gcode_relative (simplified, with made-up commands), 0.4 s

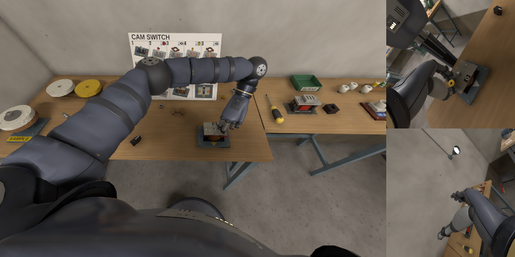R 359 -444 1327, 90 43 -4, 43 -90 0, 96, tips 15 -12 123, 21 106 124, 4 106 125, -13 107 122, -28 104 102. L 453 -30 946, -1 0 -100, 95 -30 0, 14, tips 14 -33 123, 23 -61 125, 6 -63 125, -10 -43 56, -22 -42 51. Head 14 56. Camera 120 17 1393, 54 13 -83, 24 -97 0

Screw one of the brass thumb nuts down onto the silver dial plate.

T1 G91 G1 X0.1 Y0.1 Z0.0
T2 G91 G1 X-1.0 Y1.2 Z0.9 A0.2 B-0.2 C43.0 S23.2
T2 M100 (thumb) 0.2 13.9 2.3
T2 M100 (index) 1.2 -9.5 1.7
T2 M100 (middle) 0.0 -9.6 1.5
